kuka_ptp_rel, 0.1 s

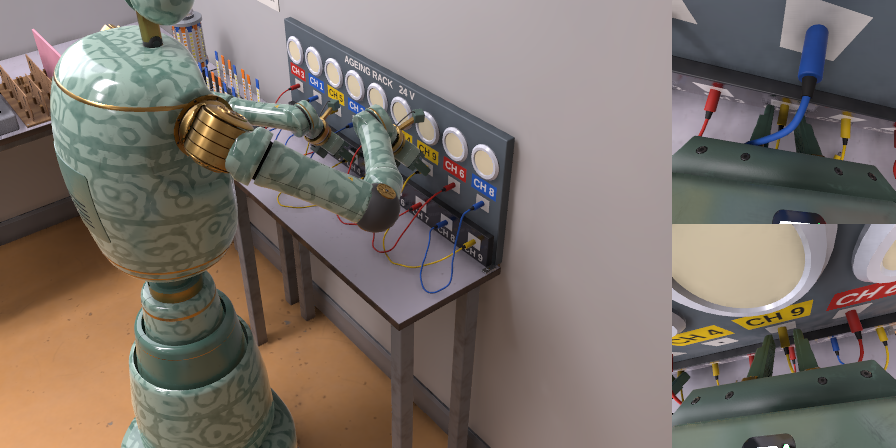R joints 59 39 -66 105 53 -89 90, 579 -192 162, 64 -2 -77, -3 -100 0, 27. L joints 46 20 -64 90 34 -85 87, 567 90 62, 63 0 -78, -1 -100 0, 28. Torso joints 342. Base. Camera -422 -1339 1149, 44 67 -60, 81 -58 -5

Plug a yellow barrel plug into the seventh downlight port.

R: PTP_REL {A1 -0.57, A2 0.49, A3 0.43, A4 3.54, A5 0.71, A6 -4.59, A7 4.64}
L: PTP_REL {A1 -0.57, A2 0.39, A3 0.42, A4 1.99, A5 0.44, A6 -1.82, A7 0.68}
